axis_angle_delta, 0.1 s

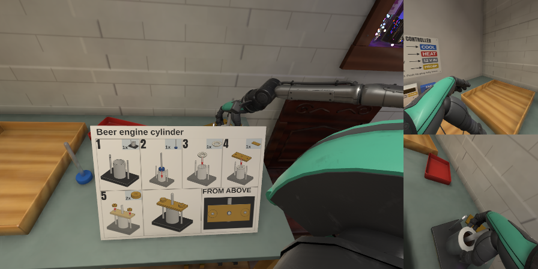R 437 -505 118, 0 0 -100, 100 -5 0, 55, tips 15 12 125, 24 81 125, 6 82 125, -10 40 65, -21 39 59. L 485 249 204, 61 -41 -67, -78 -48 -41, 96, tips 15 12 123, 21 -106 124, 4 -106 125, -13 -107 122, -28 -104 102. Base. Head -41 37. Camera 107 -57 555, 54 -53 -66, -65 -75 6

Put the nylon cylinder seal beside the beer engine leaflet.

right position: -0.1 0.0 0.0; gripper: 3.8; thumb: 0.0 1.0 -0.1; index: -0.1 -0.6 0.0; middle: 0.0 -0.7 -0.1; ring: 0.0 0.0 -0.3; little: 0.0 0.0 -0.2
left position: 0.0 0.0 0.0
base: 0.0 0.0 0.0
